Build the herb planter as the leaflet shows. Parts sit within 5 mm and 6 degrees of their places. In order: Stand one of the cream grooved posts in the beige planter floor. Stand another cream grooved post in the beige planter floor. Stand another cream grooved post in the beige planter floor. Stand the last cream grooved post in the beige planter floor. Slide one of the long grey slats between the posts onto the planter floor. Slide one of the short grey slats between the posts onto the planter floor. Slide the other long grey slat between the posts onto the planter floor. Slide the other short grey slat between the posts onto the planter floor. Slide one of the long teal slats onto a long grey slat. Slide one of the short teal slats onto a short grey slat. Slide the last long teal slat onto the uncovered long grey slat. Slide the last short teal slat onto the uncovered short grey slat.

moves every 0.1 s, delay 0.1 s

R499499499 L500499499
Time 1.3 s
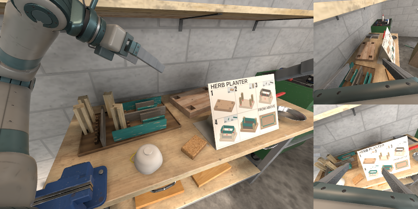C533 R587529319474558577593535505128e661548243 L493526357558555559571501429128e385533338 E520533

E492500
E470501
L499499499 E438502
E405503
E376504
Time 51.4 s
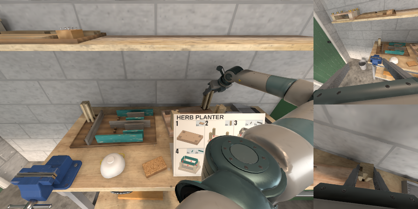C535 R594610442488579561598500519044e634551323 L393524216465555576591502540128e379544114 E451535

R500510499
R500513498
R500515498
R500516499
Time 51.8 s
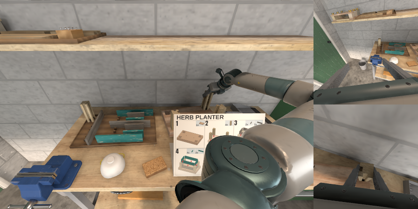C535 R594615442488579561598500519044e633551323 L393524216465555576591502540128e379544114 E451535

R501514499
R501511499
R500506499
hold
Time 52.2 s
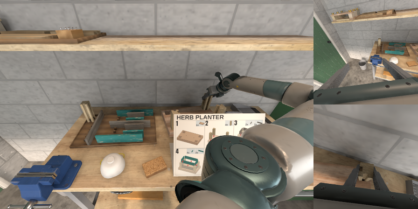C535 R594619442488579561598500519044e633551324 L393524216465555576591502540128e379544114 E451535

hold
hold
R500500499500500500524
hold
R500499499
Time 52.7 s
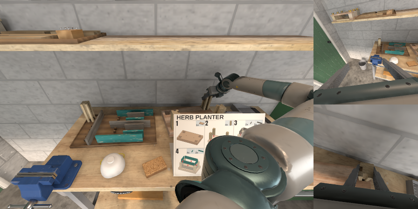C535 R594620442488579561598500519067e633551324 L393524216465555576591502540128e379544114 E451535

hold
R500497499
R501492497e502501496
R501485494e503501494
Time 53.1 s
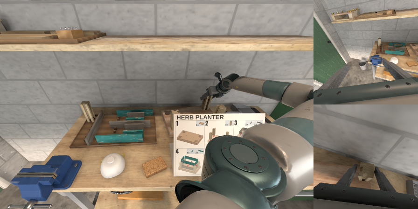C535 R594619442488579561598500519068e633551323 L393524216465555576591502540128e380544114 E451535

R502472490e505497489
R502464487e506494486
R500463487e505495488
R495469489e503494492
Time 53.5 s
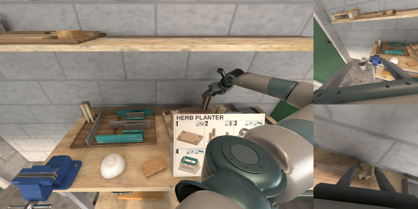C535 R595609439488579561598500519068e635550319 L393524216465555576591502540128e380544114 E451535

R481476492e500494499
R465482494e496497509
R449486495
R440488495501500500500
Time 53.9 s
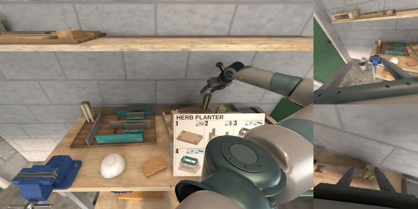C535 R585602436488579561598500519068e634549321 L393524216465555576591502540128e380544114 E451535

R436490494
R434491493501501501500
R434493493501501501500
R434494493501501501500
